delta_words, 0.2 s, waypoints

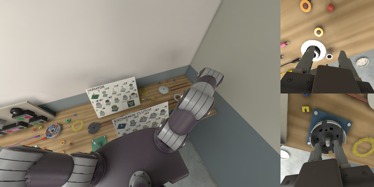R 359 803 372, 0 100 0, 65 0 76, 33. L -580 808 23, 2 100 1, 97 -2 -24, 61. Base. Camera 1755, 0 82 57, 100 0 0

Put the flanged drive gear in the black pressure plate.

R right 0 L left 34 down 21 near 27 tipnear 1 ccw 3 tipleft 1 B500500500
